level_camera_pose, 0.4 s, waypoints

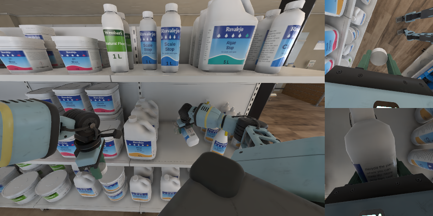R 169 510 635, 13 94 31, 94 -22 26, 74. L -231 385 253, 0 100 -1, 24 -1 -97, 43. Camera 628, 0 46 89, 100 0 0
R542627409513594531594478526074 L442596313500600499524499403043

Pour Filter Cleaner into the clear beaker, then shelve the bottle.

R541628412505583556596481520063 L442596313500600499524499403031
